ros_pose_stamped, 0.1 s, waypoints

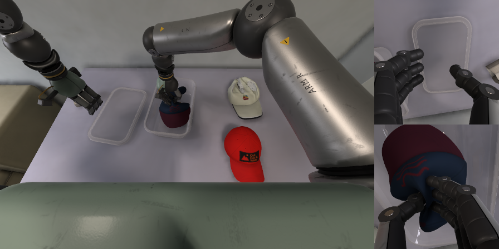R 572 85 873, 0 -1 -100, 28 96 -1, 0, tips 0 -18 143, 23 -6 144, 0 -1 146, -23 -6 144. L 454 382 983, 0 1 -100, 34 94 1, 41, tips 0 30 145, 23 -28 147, 0 -28 147, -23 -28 147. Base. Head 0 60. Camera 122 3 1413, 50 0 -87, 0 -100 0
right_pose: {position: {x: 0.5716, y: 0.0846, z: 0.8734}, orientation: {x: 0.143, y: 0.990, z: -0.004, w: 0.002}}
right_gripper: {position: 0.0000}
right_thumb: {thumb_x: 0.0000, thumb_y: -0.0183, thumb_z: 0.1433}
right_index: {index_x: 0.0230, index_y: -0.0055, index_z: 0.1441}
right_middle: {middle_x: 0.0000, middle_y: -0.0011, middle_z: 0.1459}
right_ring: {ring_x: -0.0230, ring_y: -0.0064, ring_z: 0.1437}
left_pose: {position: {x: 0.4537, y: 0.3822, z: 0.9832}, orientation: {x: 0.173, y: 0.985, z: 0.003, w: 0.000}}
left_gripper: {position: 0.0405}
left_thumb: {thumb_x: 0.0000, thumb_y: 0.0301, thumb_z: 0.1449}
left_index: {index_x: 0.0230, index_y: -0.0281, index_z: 0.1466}
left_middle: {middle_x: 0.0000, middle_y: -0.0281, middle_z: 0.1466}
left_ring: {ring_x: -0.0230, ring_y: -0.0281, ring_z: 0.1466}
base: {forward: 0.0000, left: 0.0000, turn_left: 0.000}
head: {pan: 0.002, tilt: 1.047}

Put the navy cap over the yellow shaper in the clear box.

right_pose: {position: {x: 0.5640, y: 0.0850, z: 0.8473}, orientation: {x: 0.148, y: 0.989, z: -0.001, w: 0.001}}
right_thumb: {thumb_x: 0.0000, thumb_y: -0.0090, thumb_z: 0.1400}
right_index: {index_x: 0.0230, index_y: -0.0075, index_z: 0.1431}
right_middle: {middle_x: 0.0000, middle_y: -0.0082, middle_z: 0.1426}
right_ring: {ring_x: -0.0230, ring_y: -0.0082, ring_z: 0.1421}
left_pose: {position: {x: 0.4533, y: 0.3822, z: 0.9836}, orientation: {x: 0.173, y: 0.985, z: 0.003, w: 0.000}}
left_gripper: {position: 0.0400}
left_thumb: {thumb_x: 0.0000, thumb_y: 0.0300, thumb_z: 0.1455}
left_index: {index_x: 0.0230, index_y: -0.0275, index_z: 0.1470}
left_middle: {middle_x: 0.0000, middle_y: -0.0275, middle_z: 0.1470}
left_ring: {ring_x: -0.0230, ring_y: -0.0275, ring_z: 0.1470}
head: {pan: 0.010, tilt: 1.040}
